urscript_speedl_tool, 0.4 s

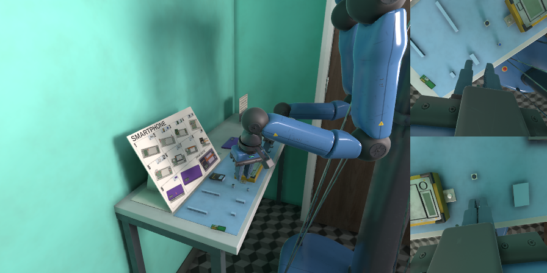R 263 495 1029, -28 95 14, 44 0 90, 6. L 106 414 691, -10 95 30, 95 0 32, 22. Base. Camera 1309, -2 36 93, 100 5 0

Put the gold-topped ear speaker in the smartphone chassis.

speedl(in_tool([0.048, -0.142, -0.055, 0.00, 0.00, 0.00]), a=5) # right
rq_move(239) # right
speedl(in_tool([0.000, 0.000, 0.000, 0.00, 0.00, 0.00]), a=5) # left
rq_move(195) # left
set_base([0.000, 0.000, 0.000])
